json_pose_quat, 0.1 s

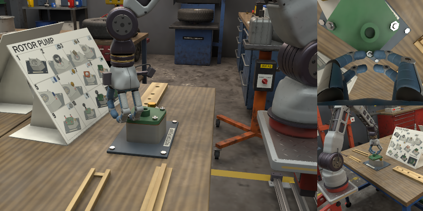R 784 160 74, 1 0 -100, -64 77 0, 15, tips 18 -16 131, 18 15 131, -18 15 130, -18 -15 130. Base. Camera 554 924 405, 16 -92 -34, -98 -18 1
{"arm": {"position": [0.784, 0.160, 0.074], "rotation": [0.004, -0.340, 0.940, -0.001], "gripper": 0.015, "thumb": [0.018, -0.016, 0.131], "index": [0.018, 0.015, 0.131], "middle": [-0.018, 0.015, 0.130], "ring": [-0.018, -0.015, 0.130]}, "base": [0.000, 0.000, 0.000]}

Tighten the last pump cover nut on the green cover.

{"arm": {"position": [0.781, 0.163, 0.073], "rotation": [0.004, -0.437, 0.900, 0.000], "gripper": 0.007, "thumb": [0.018, -0.011, 0.131], "index": [0.018, 0.010, 0.131], "middle": [-0.018, 0.010, 0.130], "ring": [-0.018, -0.010, 0.130]}}
